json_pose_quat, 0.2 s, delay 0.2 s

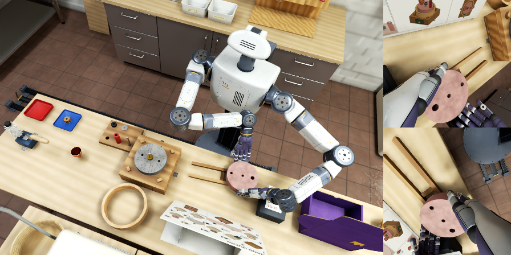R 342 205 973, 79 56 -27, -22 -15 -96, 29, tips 55 104 74, 27 144 97, 4 153 102, -17 145 98, -40 123 85. L 389 269 965, -67 -69 -28, -54 19 82, 28, tips 56 -104 74, 26 -141 100, 4 -154 102, -18 -145 97, -39 -121 88. Base. Camera 937 243 2134, -46 -26 -85, -55 83 4
{"right": {"position": [0.342, 0.205, 0.973], "rotation": [0.538, -0.707, 0.365, -0.280], "gripper": 0.029, "thumb": [0.055, 0.104, 0.074], "index": [0.027, 0.144, 0.097], "middle": [0.004, 0.153, 0.102], "ring": [-0.017, 0.145, 0.098], "little": [-0.040, 0.123, 0.085]}, "left": {"position": [0.389, 0.269, 0.965], "rotation": [0.598, 0.632, -0.489, -0.064], "gripper": 0.028, "thumb": [0.056, -0.104, 0.074], "index": [0.026, -0.141, 0.100], "middle": [0.004, -0.154, 0.102], "ring": [-0.018, -0.145, 0.097], "little": [-0.039, -0.121, 0.088]}, "base": [0.000, 0.000, 0.000]}

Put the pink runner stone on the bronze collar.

{"right": {"position": [0.363, 0.220, 0.973], "rotation": [0.537, -0.707, 0.365, -0.279], "gripper": 0.019, "thumb": [0.055, 0.104, 0.075], "index": [0.027, 0.143, 0.097], "middle": [0.005, 0.154, 0.101], "ring": [-0.017, 0.144, 0.098]}, "left": {"position": [0.370, 0.257, 0.965], "thumb": [0.056, -0.103, 0.075], "index": [0.027, -0.144, 0.096], "middle": [0.004, -0.153, 0.102], "ring": [-0.017, -0.146, 0.096], "little": [-0.040, -0.123, 0.085]}}
